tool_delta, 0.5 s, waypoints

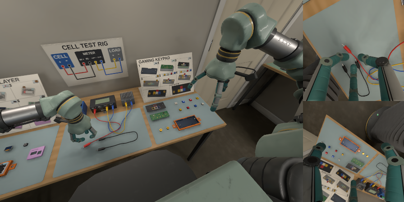R 238 305 347, 0 100 0, -93 0 -37, 142, tips 0 -82 147, 71 41 147, -71 41 147. L -327 520 270, -11 99 0, -42 -5 91, 26, tips 0 21 146, 18 -10 146, -18 -10 147. Base. Camera 590, 0 71 70, 100 0 0

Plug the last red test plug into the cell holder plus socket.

R500499501500500500500 L501487513508500461499t500499500i500500500m500500500 B500500500
